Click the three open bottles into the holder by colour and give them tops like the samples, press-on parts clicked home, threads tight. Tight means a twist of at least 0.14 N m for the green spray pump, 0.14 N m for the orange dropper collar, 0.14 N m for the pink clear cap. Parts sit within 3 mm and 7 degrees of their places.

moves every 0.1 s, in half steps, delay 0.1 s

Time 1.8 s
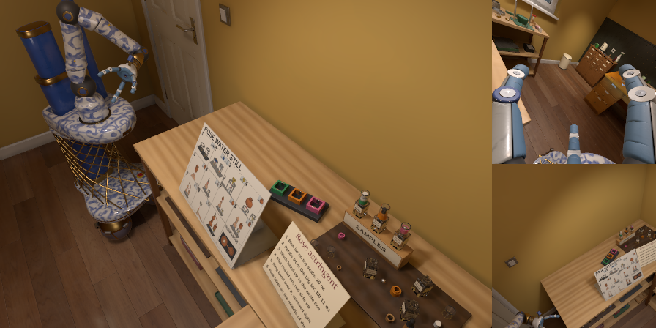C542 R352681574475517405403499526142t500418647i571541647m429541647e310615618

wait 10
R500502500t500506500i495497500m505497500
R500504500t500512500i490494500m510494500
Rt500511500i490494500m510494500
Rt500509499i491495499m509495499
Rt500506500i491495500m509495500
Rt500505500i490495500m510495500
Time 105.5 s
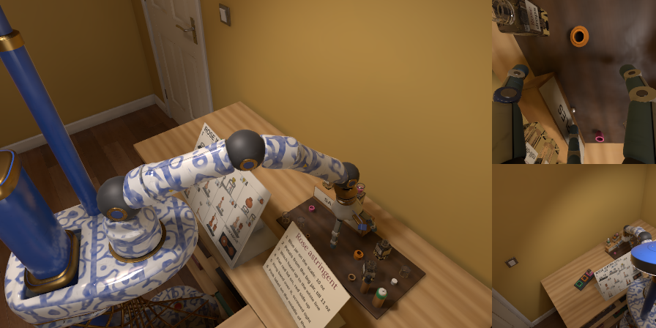C542 R573731422518598503404517522142t500418647i571541646m429541646e494627402

R496508512
R492500516
R490500518
R486500520t500501500
R482500524
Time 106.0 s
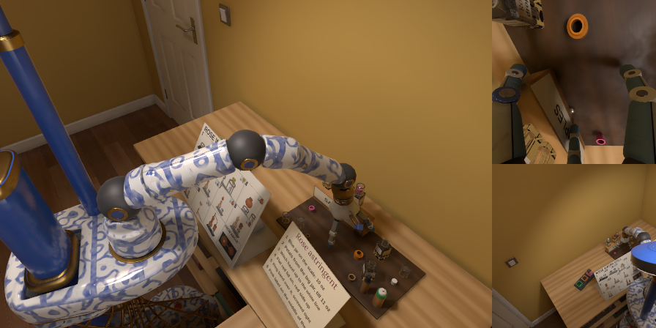C542 R571733425518598503404517523142t500413645i571541646m430541647e494627404

R481498530t500506502m498499500
R479500532t500508503
R479500534t500511504
R480502528t500511504m497499499
R480502526t500511505
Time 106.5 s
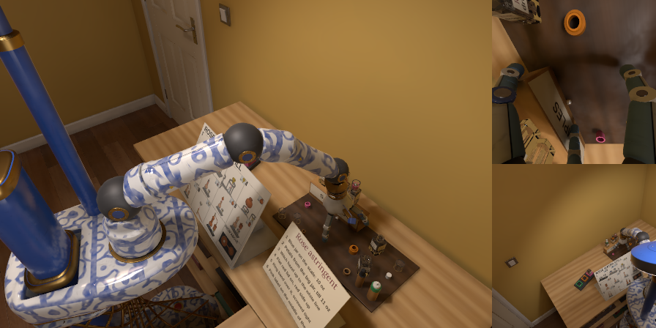C542 R567732431518598503404517523142t500414644i571541646m430542647e492624407

R480502524t500511505
R484502518t500511505m497498499
R492502510t500512505
Rt500512505m498497500
Rt500512505
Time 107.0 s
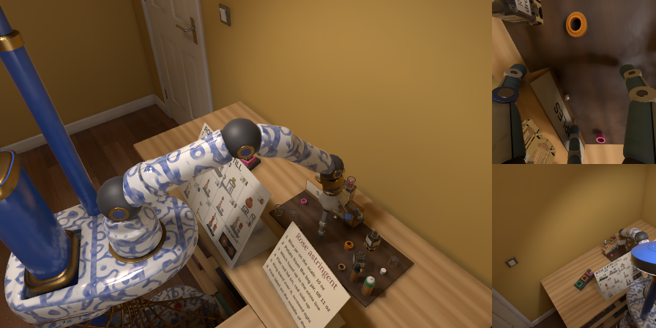C542 R565732434519598503404517522142t500416646i571541646m429543646e491623409

Rt500512505m498496500
R494504506t500513505
Rm497495500
Rt500514504
R494504506500500502500m497495500
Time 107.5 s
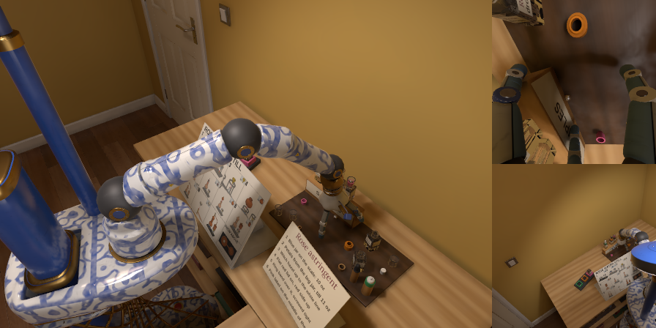C542 R565732434519598503404517522142t500417646i571541646m429543646e491623409

Rt500514504
Rm497494500
hold
hold
Rm497493500
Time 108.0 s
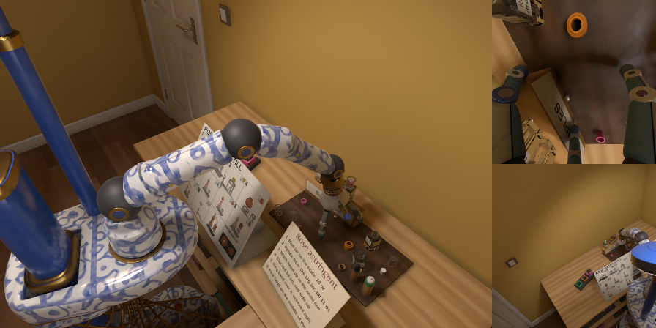C542 R565732434518598503404517522142t500419646i571541646m429543647e491623409

Rt500512505
Rm496493500
Rt500512505m496493500
hold
Rm496492500
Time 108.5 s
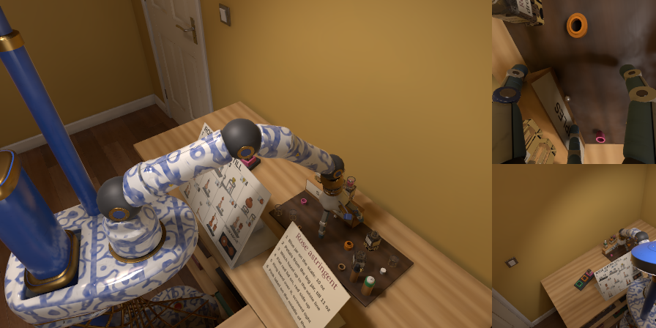C542 R565732434518598503404517522142t500417646i571541646m430542647e491623409

Rt500514505
hold
Rt500515505
hold
Rm496492499
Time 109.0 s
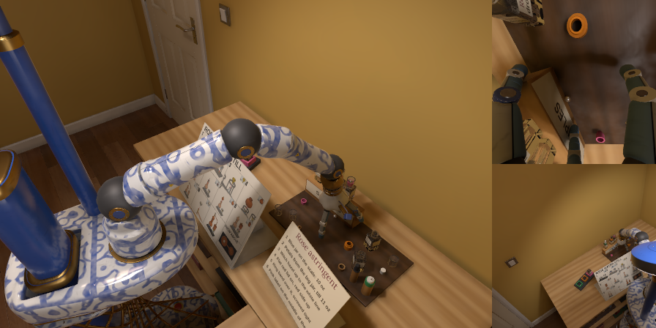C542 R565732434518598503404517522142t500417647i571541646m429542647e491623409

hold
hold
Rt500515504
Rm495492500
hold
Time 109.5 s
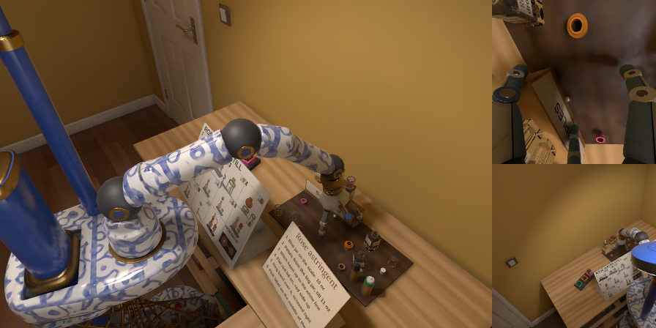C542 R565732433518598503404517522142t500419647i571541646m429541646e491623408

hold
hold
Rt500512504m495492500
Rt500511504
hold
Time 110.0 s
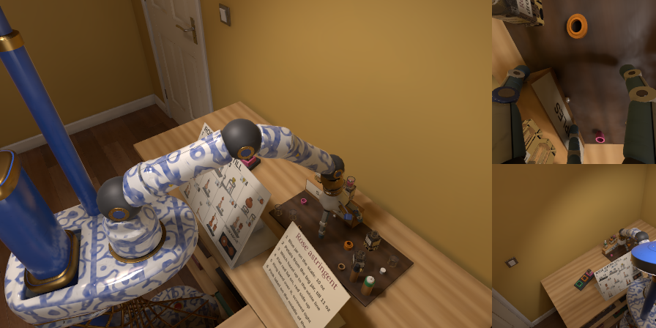C542 R565732433518598503404517522142t500419647i571541646m429541647e491623408

hold
Rm495492499
Rt500511504
hold
hold
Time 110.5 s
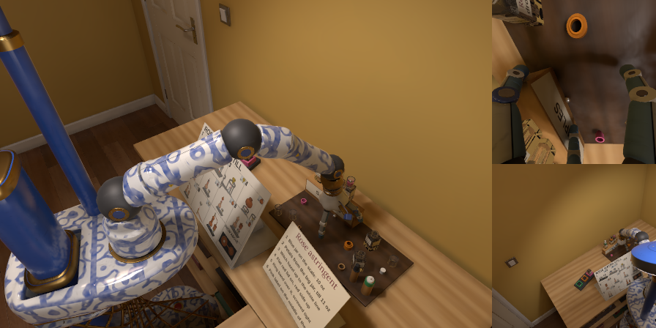C542 R565732434518598504404517522142t500418646i571541646m429540647e491623408

hold
Rt500512505m495493499
hold
hold
hold
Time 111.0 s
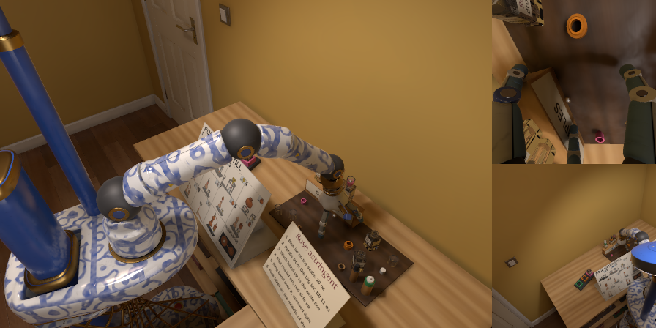C542 R565732433518598503404517522142t500417647i571541646m429541646e491623408

hold
Rt500514504
hold
hold
hold
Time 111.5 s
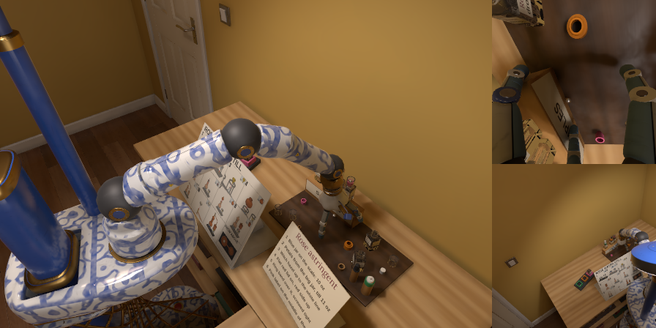C542 R565732433518598503404517522142t500419647i571541646m429541646e491623408

Rt500512504m495493500
hold
hold
hold
Rt500511504
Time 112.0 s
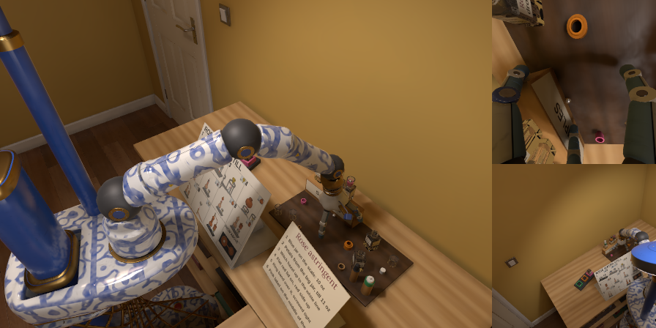C542 R565732433518598503404517522142t500419647i571541646m429541647e491623408

hold
hold
hold
hold
hold
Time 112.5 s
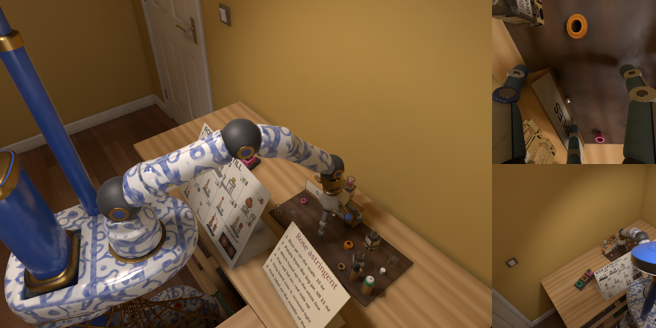C542 R565732434518598504404517522142t500418647i571541646m429541647e491623408

Rm495494498
hold
hold
hold
hold
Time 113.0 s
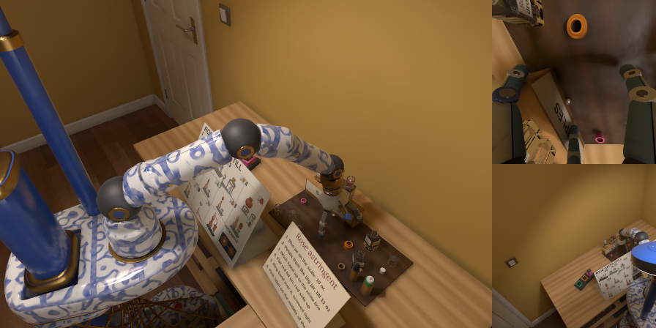C542 R565732434518598503404517522142t500418647i571541646m429541646e491623409

hold
Rm495494500
Rt500511504
hold
hold
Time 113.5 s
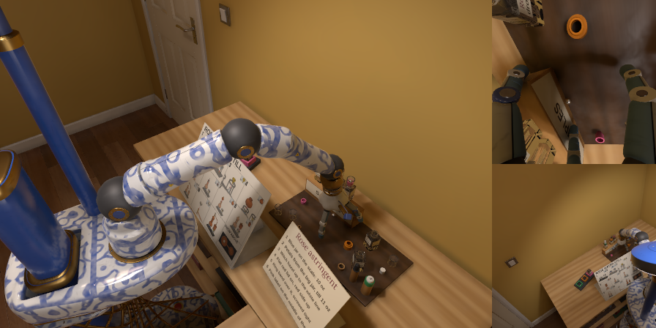C542 R565732434518598503404517522142t500418647i571541646m429541647e491623408

hold
R488506516
R482506524
R477506534e490494528
R473506538m495495499
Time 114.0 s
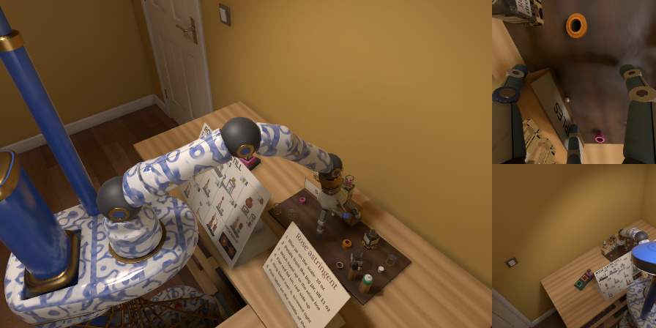C542 R563732436518598504404517522142t500417646i571541646m429540647e490622410

R469506545
R465504545
R465504547t500513504
R463504549
R463506549m496496499
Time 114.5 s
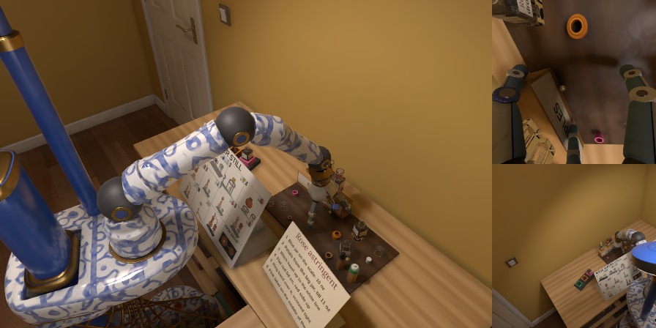C542 R556732446518598503404517523142t500418647i571541646m428539647e487619417

R463504549500500502500m496497499
R463504549m497497499
R465504549m497498499
R467504547
R469504543
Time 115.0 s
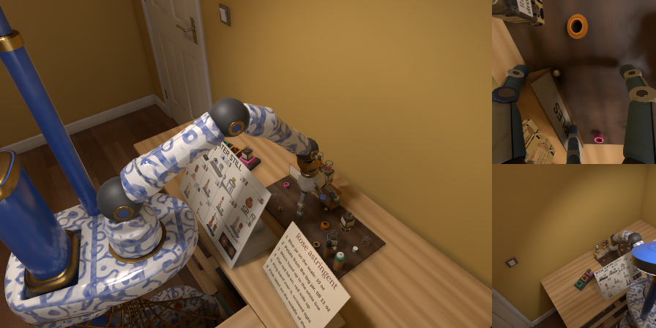C542 R549732456518598503404517524142t500419647i571541646m428540646e483617423

R473504534m498498499
R477504530t500511504m498499499
R480504526
R480504526
R478504526m498499500
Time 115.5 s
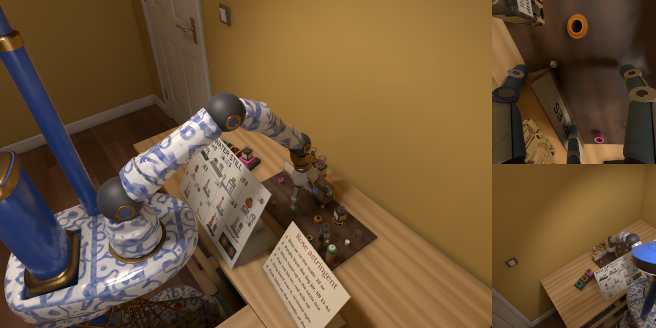C542 R545732461518598503404517524142t500418646i571541646m428540646e481616427

R480504524498498502500
R484504518m498500500
R490506512
hold
Rm499500499
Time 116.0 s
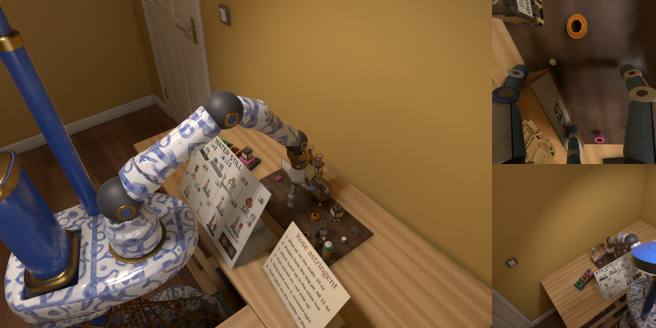C542 R543732463518598503405517524142t500418646i571541646m428540647e480616429

hold
hold
Rt500511505
Rm499500500
Rt500512505
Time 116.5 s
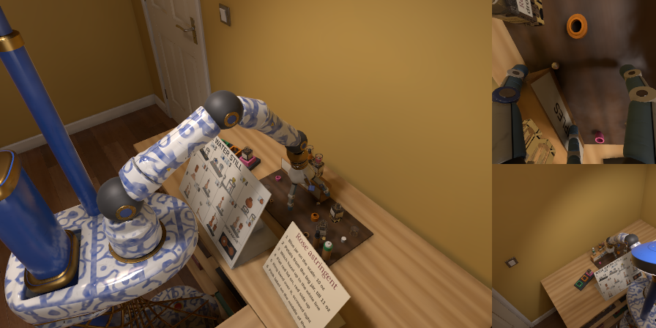C542 R543732463519598503405517525142t500416646i571541646m428541646e480616429

hold
hold
Rt500514504
hold
Rt500514504
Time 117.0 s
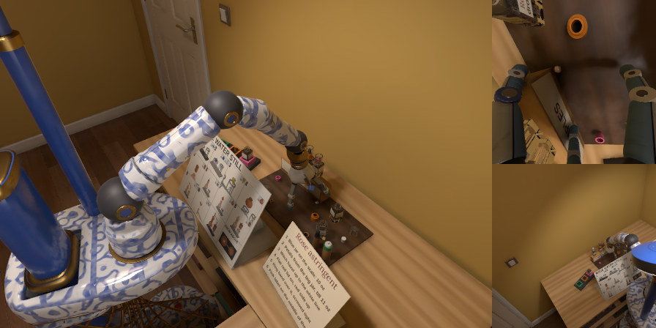C542 R543732463519598503405517525142t500418647i571541646m428541646e480616429

hold
Rm500499500
hold
Rt500511504
hold
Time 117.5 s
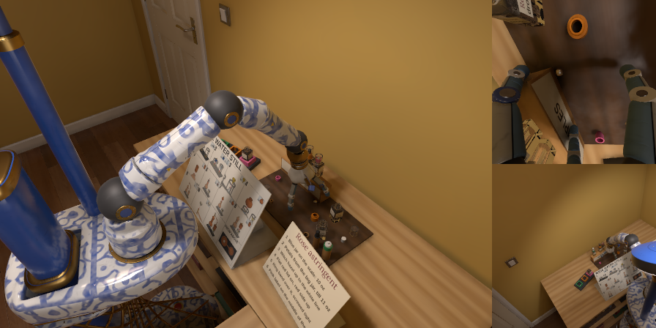C542 R543732463519598503405517525142t500419647i571541646m429541646e480616429

hold
hold
Rm500500501
hold
hold
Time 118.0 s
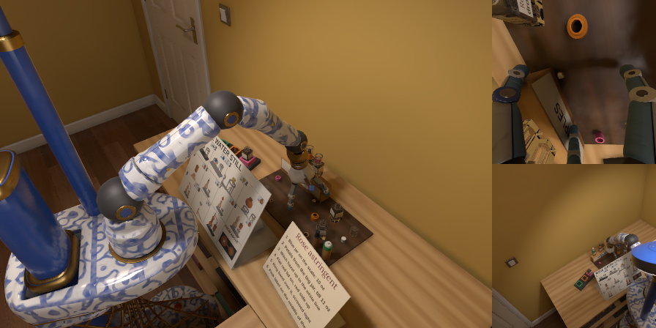C542 R543732463519598503405517525142t500418647i571541646m429541647e480616429

Rt500511504m500499500
hold
hold
hold
hold
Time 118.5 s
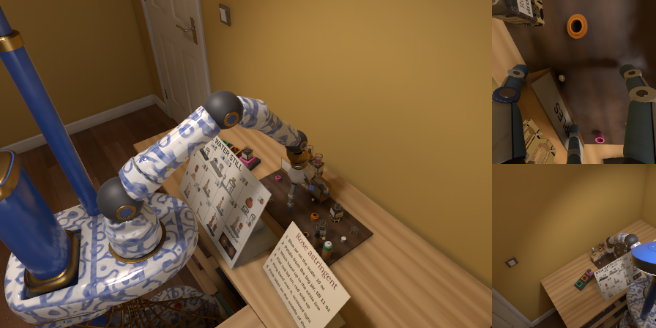C542 R543732464519598503405517525142t500418647i571541646m429541647e480616429

Rm500500499
hold
hold
hold
hold
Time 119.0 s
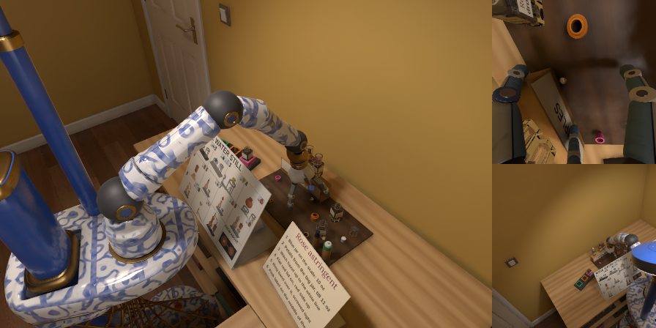C542 R543732464519598503405517525142t500418647i571541646m429541646e480616429

hold
hold
hold
hold
hold
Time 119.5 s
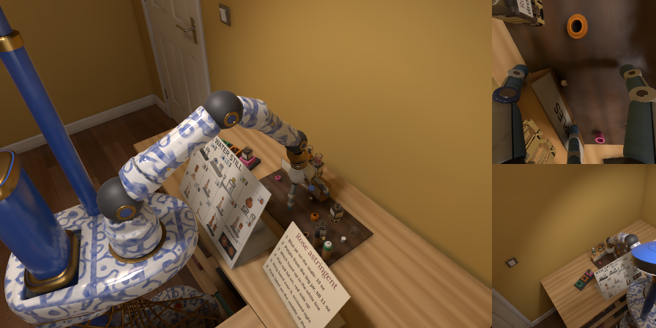C542 R543732464519598503405517525142t500418647i571541646m429541646e480616429

hold
hold
hold
hold
hold
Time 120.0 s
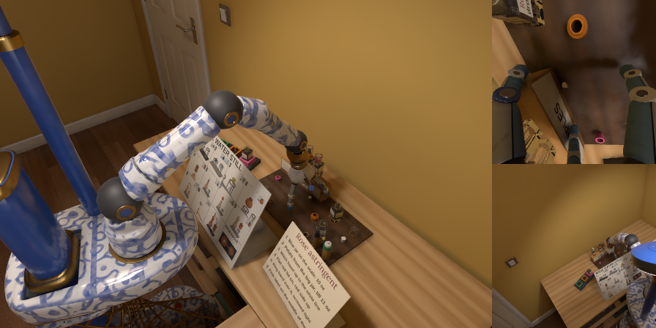C542 R543732464519598503405517525142t500418647i571541646m429541646e480616429

Rt500512503
hold
hold
hold
Rt500509503
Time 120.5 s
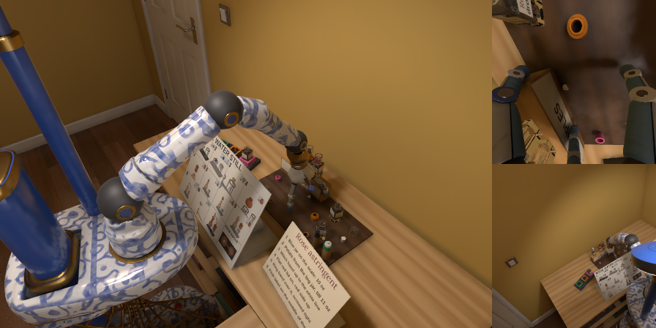C542 R543732464518598503405517525142t500420647i571541646m429541646e480616429

hold
Rt500508503
Rt500508504
Rt500508504
hold
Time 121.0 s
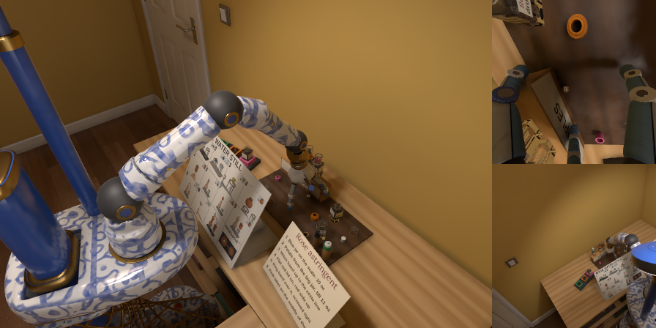C542 R543732464518598503405517525142t500418647i571541646m429541646e480616429

Rt500510504
hold
hold
hold
hold
